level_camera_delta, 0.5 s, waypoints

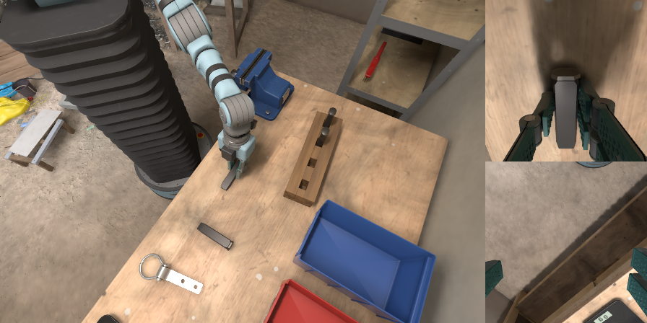R -566 416 111, 0 100 0, 97 0 24, 120. L -49 641 289, -8 99 -13, 85 0 -52, 24. Camera 662, -4 90 43, 100 5 0

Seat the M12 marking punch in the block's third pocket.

R500500500500500500501 L504481501500501500494
